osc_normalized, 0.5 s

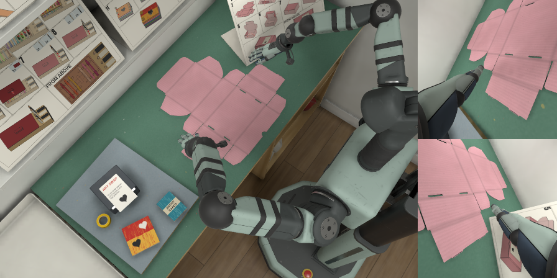R 527 -278 867, -18 -8 -98, 92 34 -20, 25, tips 46 87 63, 23 120 81, 4 129 85, -15 122 82. L 518 198 870, -20 8 -98, -92 34 21, 25, tips 46 -87 63, 23 -121 81, 3 -129 85, -14 -119 85. Base. Camera 140 518 2119, 28 -29 -92, -78 -62 -4

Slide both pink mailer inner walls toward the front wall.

[0.024, 0.013, -0.345, 0.000, 0.000, 0.000, 0.38, 0.000, 0.000, 0.000, 0.000, 0.000, 0.000, 0.000, 0.000, 0.000, 0.000, 0.000, 0.000, 0.047, -0.009, -0.358, -0.010, -0.003, 0.000, 0.38, 0.000, 0.000, 0.000, 0.000, 0.000, 0.000, 0.000, 0.000, 0.000, 0.001, 0.019, 0.019, 0.000, 0.000, 0.000]
